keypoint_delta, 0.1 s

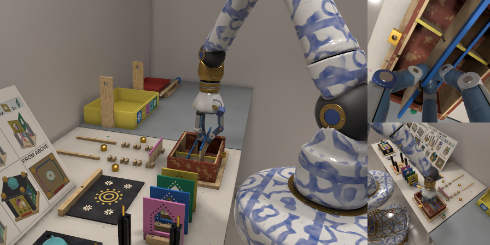R 84 401 903, 0 100 -3, -98 0 22, 0, tips 0 -8 146, 4 5 145, -6 5 144. Base. Camera 1273, 2 36 93, 100 -4 0

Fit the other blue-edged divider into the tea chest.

R500506497543500495459501514t500532476i467478463m532479466
